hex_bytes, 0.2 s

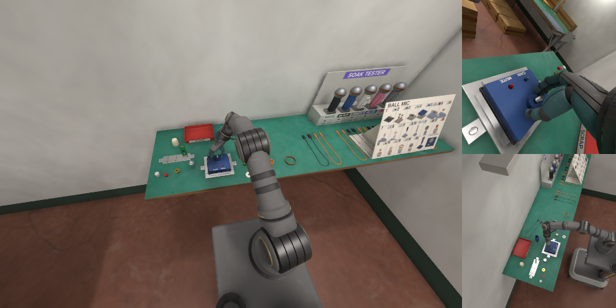R -69 641 496, 4 100 -6, -88 0 -48, 36, tips 13 15 105, 20 64 105, 6 64 105. Base. Camera 1470, 0 78 63, 100 0 0

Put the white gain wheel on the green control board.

80A8216CB80080180E8D8800800800800800800800800800800800800
